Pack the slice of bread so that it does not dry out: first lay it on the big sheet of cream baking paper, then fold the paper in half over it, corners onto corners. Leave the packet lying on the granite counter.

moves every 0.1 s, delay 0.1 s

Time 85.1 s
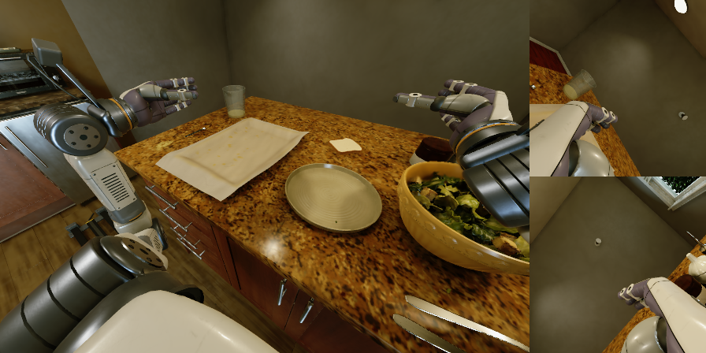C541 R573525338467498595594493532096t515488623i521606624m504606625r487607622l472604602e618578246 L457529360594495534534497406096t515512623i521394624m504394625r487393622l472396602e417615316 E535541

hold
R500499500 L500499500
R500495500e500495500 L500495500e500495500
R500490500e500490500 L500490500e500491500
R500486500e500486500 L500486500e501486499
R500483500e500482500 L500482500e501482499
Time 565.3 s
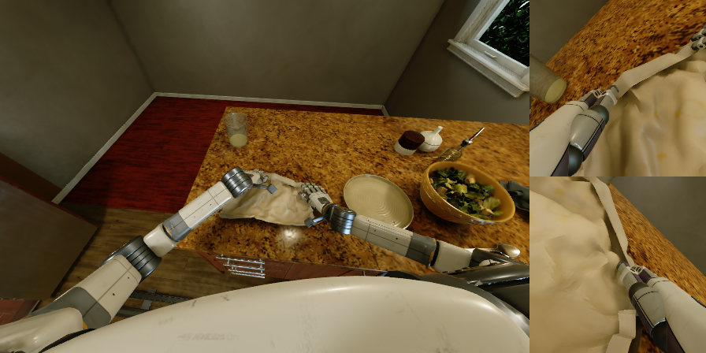C553 R550679342496598518478481596029t555604574i527643597m505654601r482645597l460623585e619605263 L488659347499600495478495403030t555396574i527357597m504346602r483358601l460377585e418621274 E491553

L499516501
Rm500495505 L499515501
L499516500
Rm500495506 L498514501
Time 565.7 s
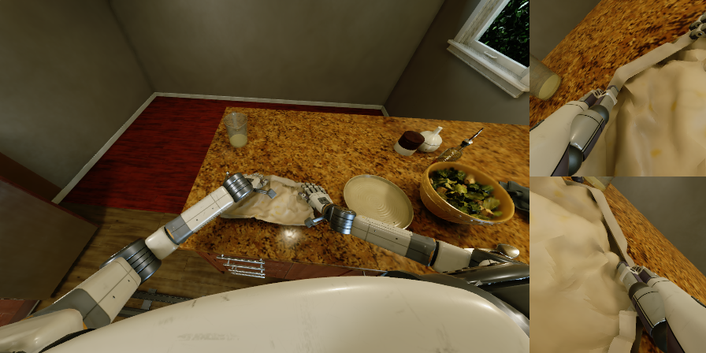C553 R550679342496598518478481596029t555604574i527643597m504654601r482645597l460623585e619605263 L488666347499600495478495403030t555396574i527356597m504346602r483358601l460377585e418622273 E491553

Ri500500501 L496512501
L495509501
L495509501
Rm500494506 L493508501
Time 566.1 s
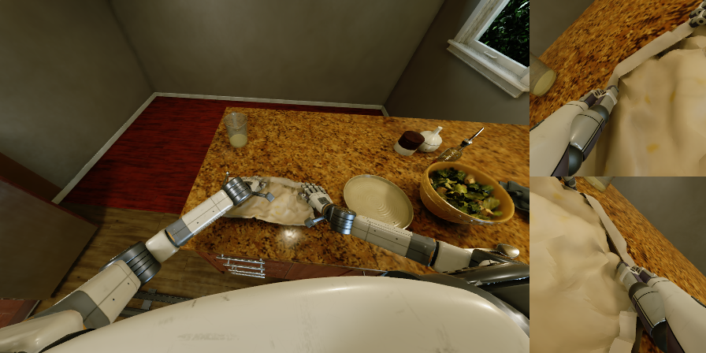C553 R550679342496598518478481596030t555604574i527644597m504654601r482645597l460623585e619605263 L486670348499600495478495403030t555396574i527356596m504346602r483358601l460377585e418622272 E491553

L491507501
L489505501
Ri500499500 L487504501501500500500r499497496
L485503502r499500499
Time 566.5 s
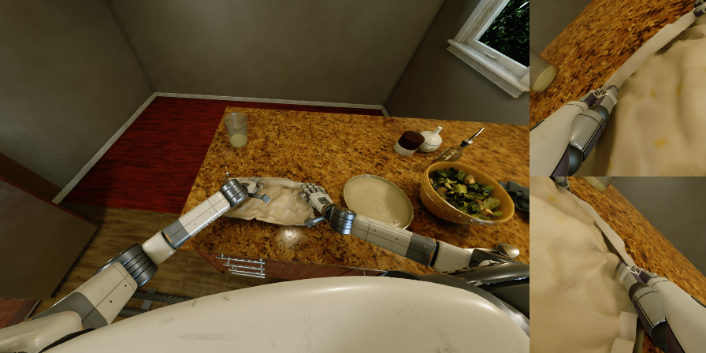C553 R550679342496598519478481596029t555604574i527644597m504653602r482645597l460623585e619605263 L482672348499600496477496403031t555396574i527356596m505346601r483358601l460377585e414622270 E491553

L485503502500500500500m499501501r499496494
L485502502500500500500i499501502r499496493
L485502502501500500500r499495492
L486502502r500500498
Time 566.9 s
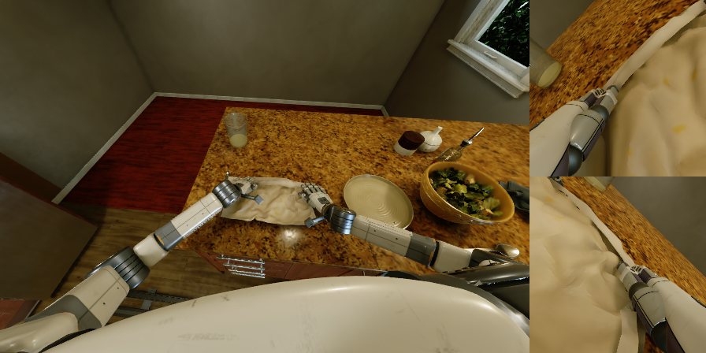C553 R550679342496598519478481596029t555604574i527643597m504653602r482645597l460623585e619605263 L476673349499600498477497403030t555396574i527356596m504347602r482357600l460377585e410622268 E491553

Rm500495506 L486502501501500499500
L486501502r500501500
Ri500500501 L486501502501500500500i500500499r500497496
Rm500494507 L486501502501500500500
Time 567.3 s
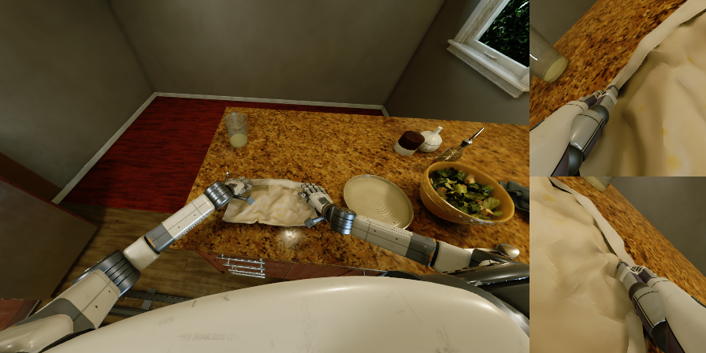C553 R550679342496598519478481596029t555604574i527643597m505654602r482645597l460623585e619605263 L470674349500600499477499403030t555396574i527357597m504347602r483359603l460377585e406621266 E491553

L486502502501500500500i500500499
L486502502501500500500i500501500
L486502502501500499500i500501500e489496497
L489502501i500497496e491496498
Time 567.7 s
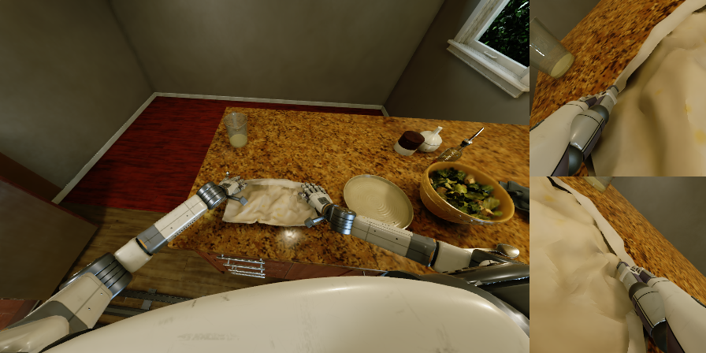C553 R550679342496598519478481596029t555604574i527643597m505654602r482645597l460623585e619605263 L464674350500600501477501403028t555396574i526360602m504347602r483358602l460377585e402619264 E491553

Ri499500500 L494501501501499500500i500495494e496498499
Rm500494506 Li500495493
Ri500500499 Li500497495
Rm500493506 Li500501500
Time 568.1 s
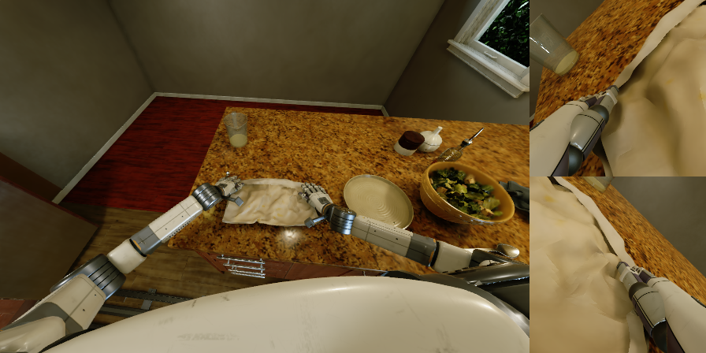C553 R550679342496598519478481596029t555604574i526644597m504653602r482645597l460623585e619605263 L462675350501600502478502403029t555396574i526358599m504347602r483358602l460377585e401619263 E491553

Ri501500500
L500498501i500501500
L499493500i501496494
L498489500
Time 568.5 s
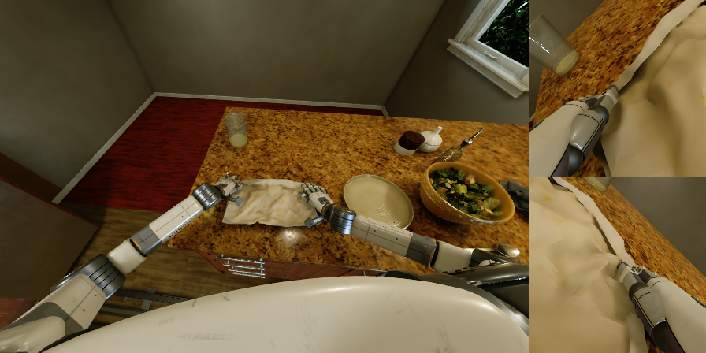C553 R550679342496598519478481596029t555604574i527644596m504653602r482645597l460623585e619605263 L462674350501600502478502403027t555396574i526362603m504347602r483358602l460377585e400618263 E491553

L498487500
Rm499494506 L497485499499499500500
L495481498499498500500
L493478497499497500500i500501500
